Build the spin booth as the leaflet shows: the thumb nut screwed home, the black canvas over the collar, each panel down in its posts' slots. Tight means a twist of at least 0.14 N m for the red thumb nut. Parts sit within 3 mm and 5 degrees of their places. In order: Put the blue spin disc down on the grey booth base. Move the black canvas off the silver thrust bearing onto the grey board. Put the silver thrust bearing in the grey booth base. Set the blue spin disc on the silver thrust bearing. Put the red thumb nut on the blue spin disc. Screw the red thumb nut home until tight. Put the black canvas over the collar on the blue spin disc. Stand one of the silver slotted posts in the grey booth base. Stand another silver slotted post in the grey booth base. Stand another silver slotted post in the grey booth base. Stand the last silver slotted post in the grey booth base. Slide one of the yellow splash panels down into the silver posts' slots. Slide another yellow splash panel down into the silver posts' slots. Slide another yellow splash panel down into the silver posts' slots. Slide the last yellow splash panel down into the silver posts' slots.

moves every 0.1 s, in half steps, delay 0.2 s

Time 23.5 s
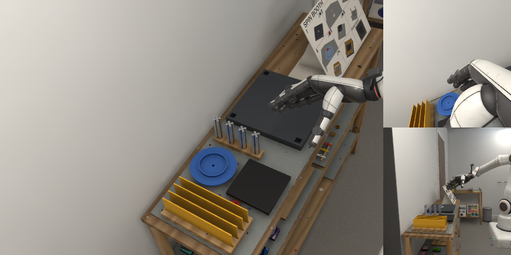C548 R542709438427554459452501588136t521485675i530648677m506649678r482650673l460647646e611656335

hold
R496508493499498496500
R488522482496496491500
R478540467492494481500
R470554455490492475500
R470564449492490469500
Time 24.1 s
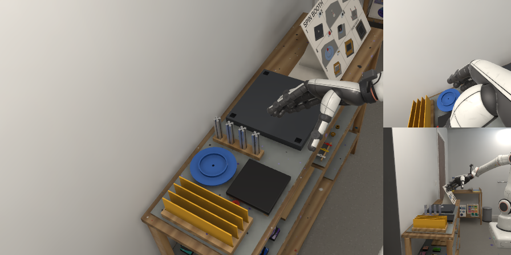C548 R541713435430557457451506587136t521485675i530648677m506649678r482650673l460647646e612656335

R472568447494490467500
R478564449498490467500
R480562449501490465500
R483558452505492466500
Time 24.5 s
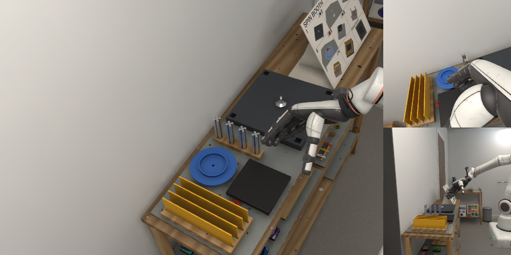C548 R535728423449568448448523582136t521485675i530648677m506649678r482650673l460647646e614656333

R484556457510492468500
R486550459514490469500
R485546463518490470500
R481538468523490475500
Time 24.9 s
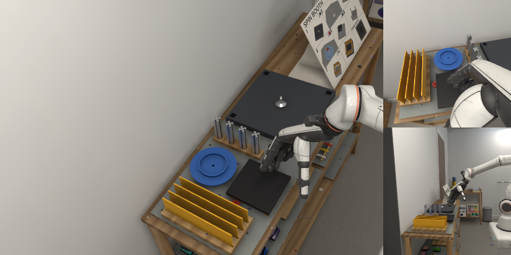C548 R532742413472581449450533580136t521485675i530648677m506649678r482650673l460647646e618656333

R477530471526488480500
R472520472529486485500
R468514473530484489500
R461506473531484493500
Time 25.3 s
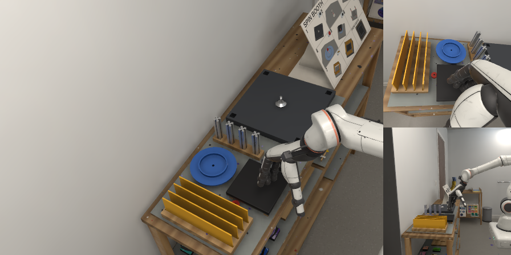C548 R529750407492592462449529581136t521485675i530648677m506649678r482650673l460647646e624657333

R454500469529482499500
R449492464528480503500
R445488459527478507500
R441484449526476511500
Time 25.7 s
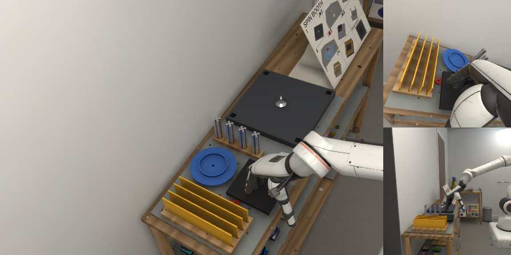C548 R520752402500599484440512579136t521485675i530648677m506649678r482650673l460647646e629657336

R442482444521476514500
R444480436519474515500
R446478430516474517500
R448476420512472518500
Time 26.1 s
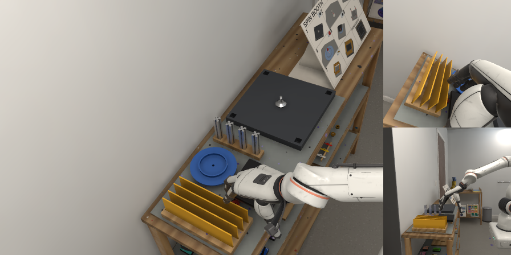C548 R507748392494600504426493567136t521485675i530649677m506649678r482650673l460647646e633658340

R452478415510470517500
R457478410508470517500
R462480407506470516500
R470480408504470516500
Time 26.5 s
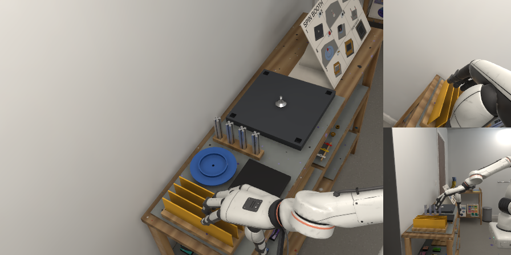C548 R494743375480597513416476548136t521485675i530648677m506649678r482650673l460647646e636659344

R478484410500472515500
R483486421499476512500
R490490444500482508500
R494496467499488504500
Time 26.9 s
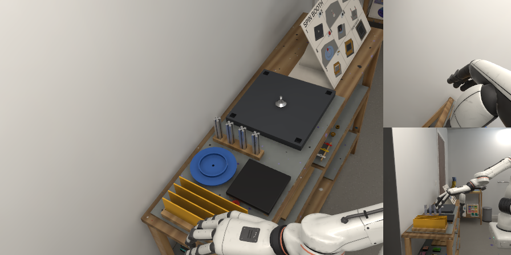C548 R487738354467594512411465528136t521485675i530648677m506649678r482650673l460647646e638659349

hold
hold
hold
hold
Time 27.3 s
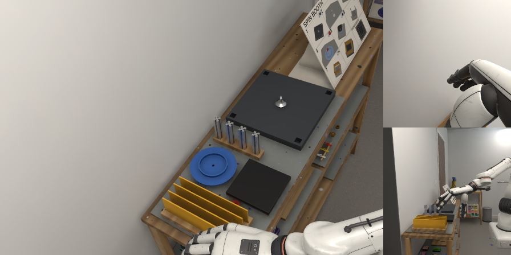C548 R485737348464593510410463521136t521485675i530648677m506649678r482650673l460647646e638659351

hold
hold
R501498502
hold
hold
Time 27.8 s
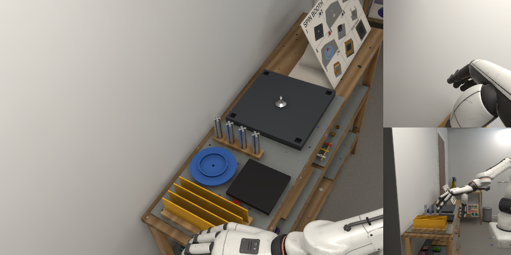C548 R485737348464593509410463522136t521485675i530648677m506649678r482650673l460647646e638659351

hold
B500498500
B501491500
B501482500
B502474499
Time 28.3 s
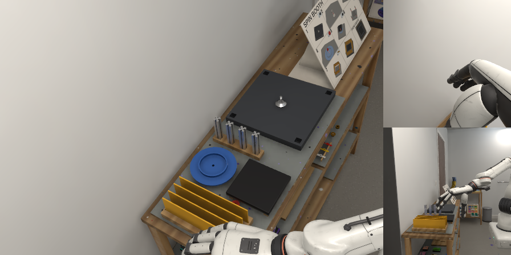C548 R486737348464593509410463522136t521485675i530648677m506649678r482650673l460647646e639659351

B502466499
B503458499
B503452499
B503446499
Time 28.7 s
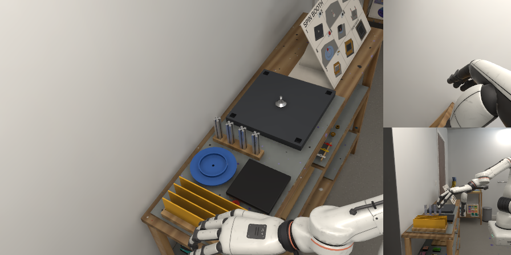C548 R491737358464593509410463522136t521485675i530649677m506649678r482650673l460647646e644659360

B504440499
B504435499
B504434499
B504431499
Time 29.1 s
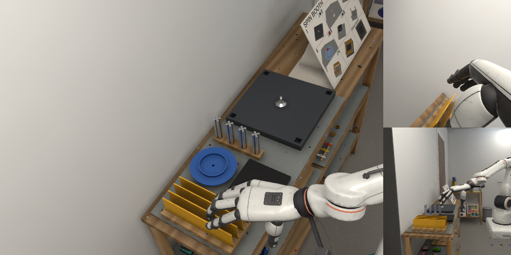C548 R503737379464593510410463522136t521485675i530648677m506649678r482650673l460647646e656659380

B504429498
B504429498
B505431499
B505436499
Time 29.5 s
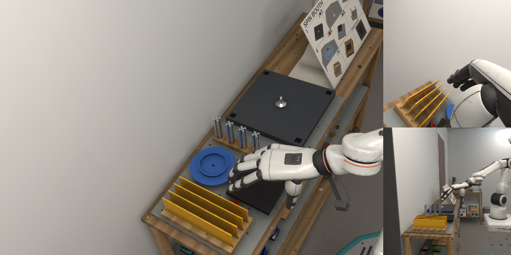C548 R518737405464593510410463522136t521485675i530648677m506649678r482650673l460647646e671659406

B504437499
B503443499
B503449499
B503454499
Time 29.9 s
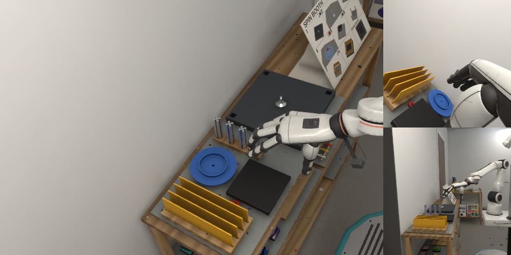C548 R533737431464593509410463523136t521485675i530648677m506649678r482650673l460647646e686659431

B503462499
B502470499
B501478500
B501486500
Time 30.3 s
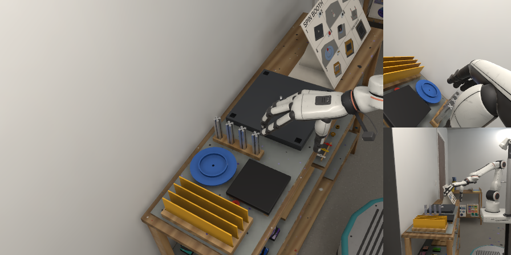C548 R543737449464593509410463523136t521485675i530648677m506649678r482650673l460647646e696659448

hold
hold
hold
hold
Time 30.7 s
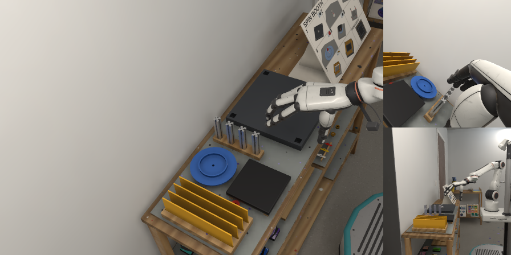C548 R546737455464593509410463523136t521485675i530648677m506649678r482650673l460647646e699659454

hold
Ri500501500
Rt500494498i500508497m500503498r500501500
Rt496482491i500521488m500513492r500509495l500504498
Rt501471482i500531477m500524483r500519488l499509494
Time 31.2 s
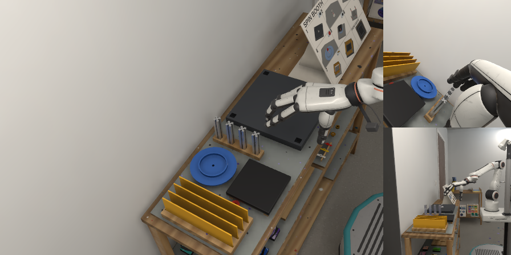C548 R546737454464593510410463523136t521484675i530648677m506649678r482650673l460647646e699659454

Rt502472480i500527476m500535475r500528479l498521484
Rt503482484i500515484m500522481r500527478l496529472
Rt500491490i500507491m500510488r500514486
Rm500501495r500506492l498511487
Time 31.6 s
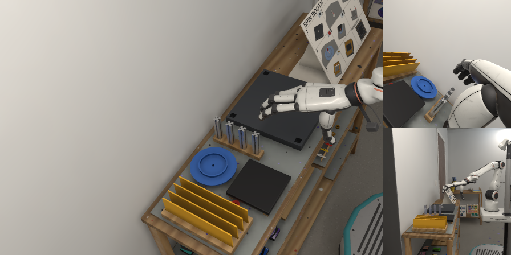C548 R546737454464593510410463523136t522453656i530680653m506681656r482674656l459662635e699659454

Rr500503495l499504495
Rm500501499
R496500501500498500500t500503500i500496504m500497504r500496505l501498503
R476500504499492496500t500510506i500491510m500491510r500489512l503492510
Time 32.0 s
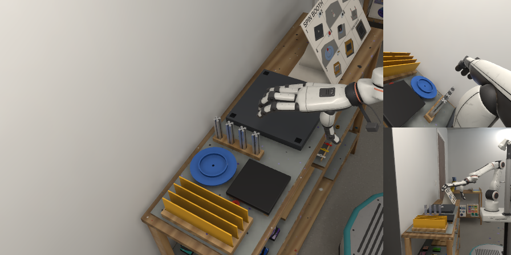C548 R546737454464593510410463523136t521447650i530684648m506685648r482685644l456680615e699659454

R457498505500488492500t500511511i500488512m500488512r500488512l504489513
R450496508500486492500t500513512i500488512m500488512r500487512l503489512
R453496506500486494500t500512509i500487511m500488511r500487510l502490510
R457494507499486496500t500510506i500494505m500493506r500494505l501491508
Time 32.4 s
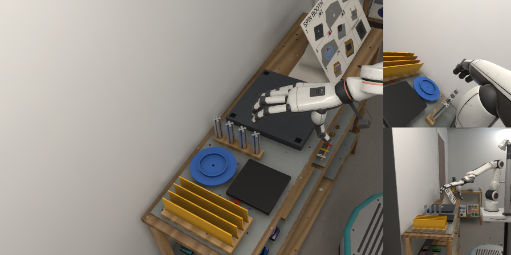C548 R540738455468594507407467517136t521458658i530674658m506675659r482675655l459671627e693657452

R456494509499488496500t500507504i500493505m500494504r500495504l500496504
R452494508499488496500m500496502l500497502
R446496509500484494500t500500501i500499500m500499500l500499501
R444498508500482494500t500496498i500496501m500498501r500499500
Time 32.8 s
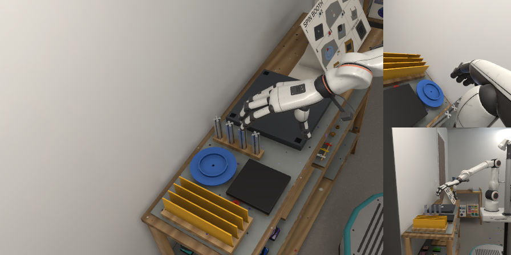C548 R530737456473596504404473507136t522470667i530664667m506665668r482665663l460661635e681655451

R443496506500482494500t500492495i500500501m500500501
R428496506499478489500t500499499i500500501m500499501
R407496509499474487500t500506502i500501499
R400498509499472487500t500501500i500500499
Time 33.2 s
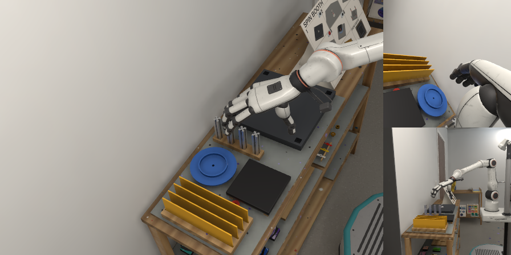C548 R518737457480598501402480494136t522465664i530662669m506663669r482663664l460660636e665655452

R407496509499472487500t500502501
R416500507499474489500t500505502i500497502m500498501
R424512507498478491500t499500500i500501500m500501500
R428524506498480491500t500501500i500501500m500499500
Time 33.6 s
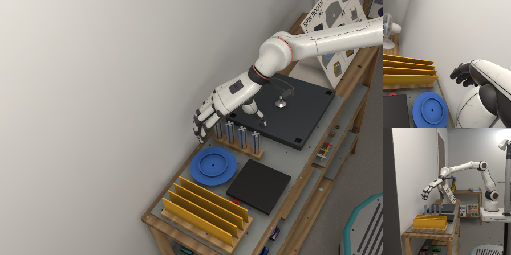C548 R497737458492600498404492472136t521469666i530662668m506663669r482663664l460660637e638662457

R438542507498482493500t500499500m500501500
R456574503497488495500
R479596503498494499500m500501500
R493602502
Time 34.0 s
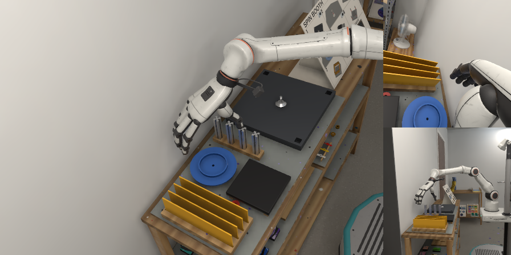C548 R483745460501600496409499458136t521471667i530663668m506662670r482663664l460660637e614677462

R501590502
R504570501
R504542501
R504516501
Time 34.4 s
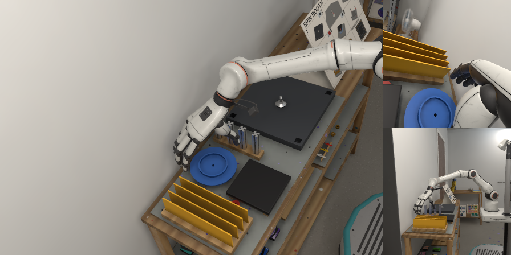C548 R481766460502600495410499456136t521471667i530663668m506663670r482663664l460660637e608683463

hold
hold
hold
hold
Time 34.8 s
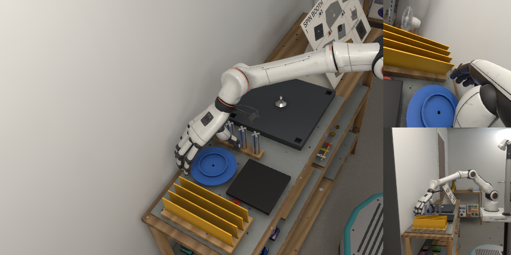C548 R481770460501600495410499457136t521471667i530663668m506663670r482663664l460660637e607683463

hold
R504496499
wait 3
R502512499501500498500
R503528497
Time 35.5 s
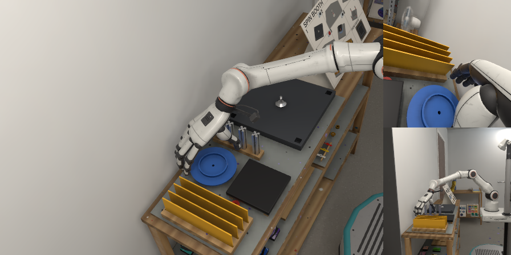C548 R481770459501600495410499457136t521471667i530663668m506663670r482663664l460660637e608683463

R501540496
R502538501
R504536501
R504530501
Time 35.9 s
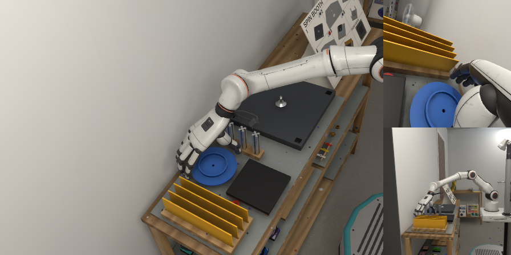C548 R481777459502600496410500457136t521471667i530663668m506663670r482663664l460660637e606685463

R502516501
R502502501
hold
hold
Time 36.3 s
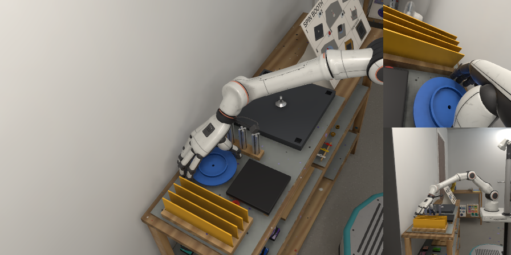C548 R481782459502600496410500457136t521471667i530663668m506663670r482663664l460660637e605686463

Rt500502501i500497502m500497502r500498502l500497502
Rt500508505i500491506m500491506r500492505l500491506
Rt500511507i500488508m500487508r500488507l500489508
Ri500487507m500487506r500488506l500490507
Rt500499498i500498500m500500499r500495503l500496503
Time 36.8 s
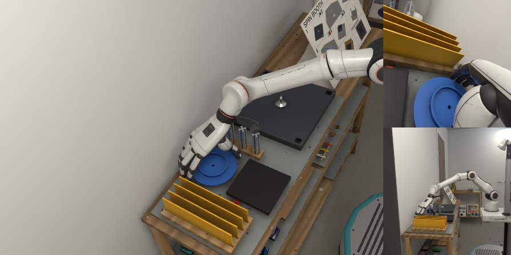C548 R481782459502600496410500457136t521473669i530660671m506660672r482661666l460656639e605686463

Rt501510500i499493501m500501497
Rt501523504i499487503m500498499
Rt501531506i499485503m500493501
Rt500528506i499484504
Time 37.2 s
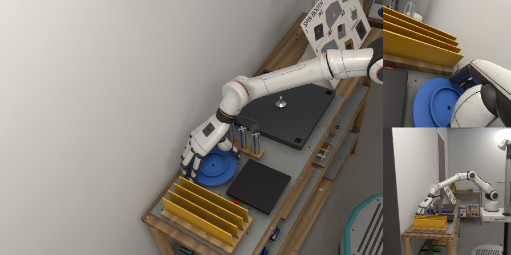C548 R481782459501600496410499457136t521475670i530654675m506652675r482651672l460648645e605686463

Rt499529505i499478505m500490502r500496501l500497502
Rt498525504i499475507m501487503
Rm501486503
Rr500494501
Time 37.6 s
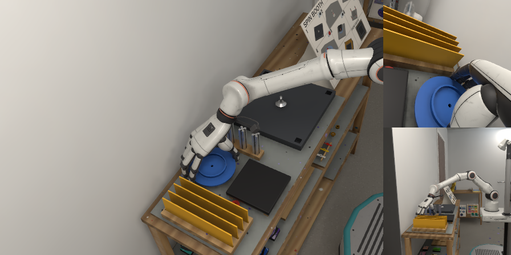C548 R481782459501600495410499457136t522483673i530656673m505653675r482650672l460647646e605686463

R504496501
R504482501
R502462501
R502434501
R504412499
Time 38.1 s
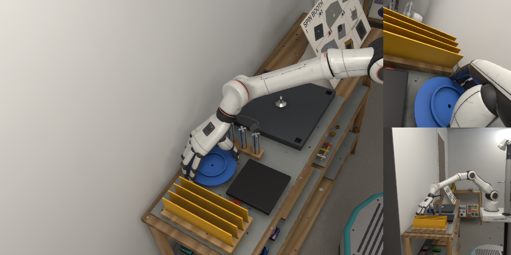C548 R481780459502600495410500457136t522482673i531655674m506652676r482648672l460645647e605686463

R508398502
R515396504
R544412514500502500500
R573434523
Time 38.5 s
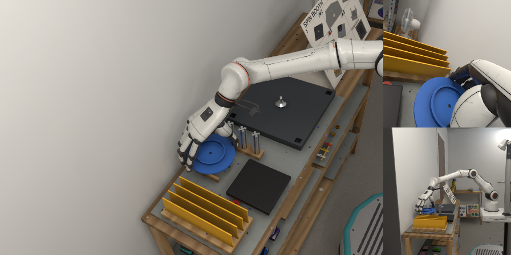C548 R482762459501600496410499457136t522482673i531655674m506652676r482648672l460645647e609682463

R594460529498504499500t497527504i498476506m501489502r501496501
R602486531499504498500
R607498534
R607498532501502496500
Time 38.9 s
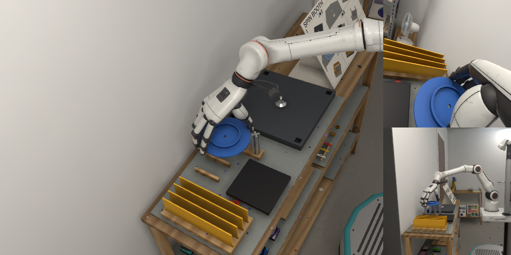C548 R497750464500600495409498459136t522482673i531654674m506652676r482648672l460645647e623670462

R607498532501504496500
R605500532
R609500534501502496500
R609498534501504496500
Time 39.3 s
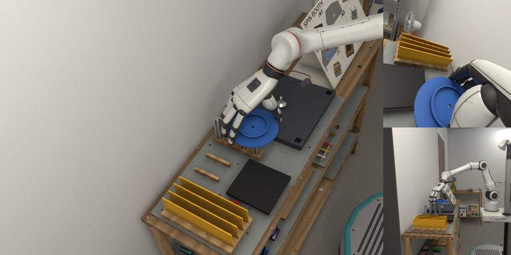C548 R520750471500600496408498462136t521482673i531654674m506652676r482648672l460645647e642660461

R605500532
R604506531499502496500
R592532528501502496500
R574560523501502496500t497526504i497477506r502495501
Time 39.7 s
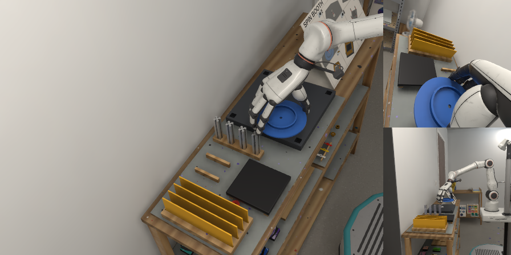C548 R543750477499600496407498464136t521482673i531654674m506652676r482648672l460645647e660656457

R544586515
R517594506
R504580501
R502556501
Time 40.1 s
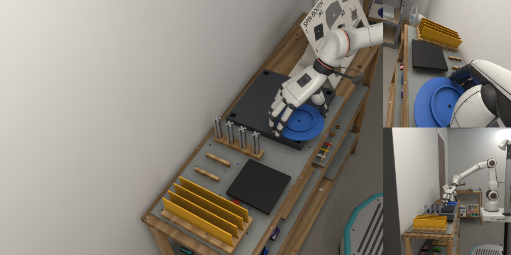C548 R556764482500600495406498465136t521482673i530654674m506651676r482648672l460645647e667655454

R502526501
hold
hold
hold
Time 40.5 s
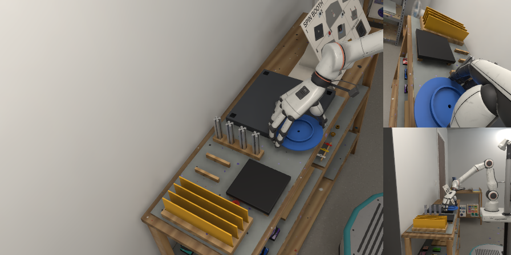C548 R556774482501600495406500465136t521482673i530654674m506651676r483648672l460645647e661656458

R501512498498500501500
R499526498496500501500
R501532498
R502526501
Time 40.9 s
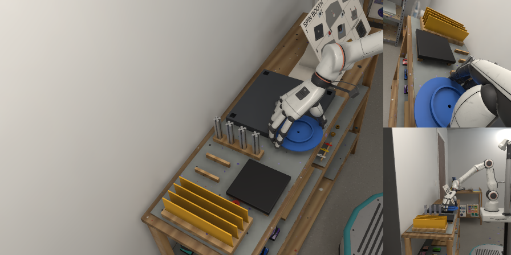C548 R556776481501600494406499465136t521482673i530654674m506651676r483648672l460645647e660656458

R502512501499500502500
hold
hold
R502502499t499519503i498482505m501492501r501496501
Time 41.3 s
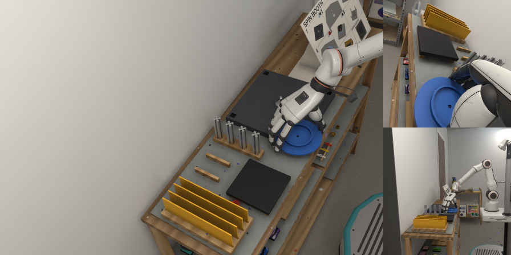C548 R555780481500600493406498465136t521482673i530654674m506651676r483648672l460645647e657656460

Rt500506501i499494502m500497500r500499500
Rt500499500i500501500m500501500r500501500
Rt500498499i500501499m500501499r500501500l500501499
Rt500498498i500501499m500501499r500502500l500502499
Rt500498498m500502498r500502500l500503498
Rt500495497i500506496m500507495r500507497l500507495
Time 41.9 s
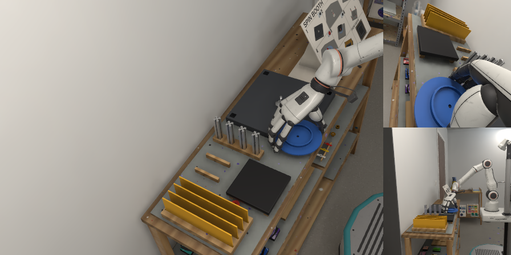C548 R555780481500600493406498465136t521479672i531657673m506653676r482649672l460645647e657656460

Rt498492496i500506495m500509495r500513492l500511492
Rt499495497i499504496r500509494
Rt501497499i499501499r500507495l499510493
R502494501l500505496
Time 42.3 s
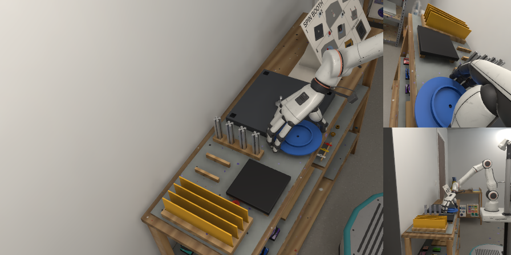C548 R556781481500600493406498465136t520472668i531662669m505661670r482660667l461652643e657656460

R502478501t501499500l500505496
R502456501
R502434501
R500418500
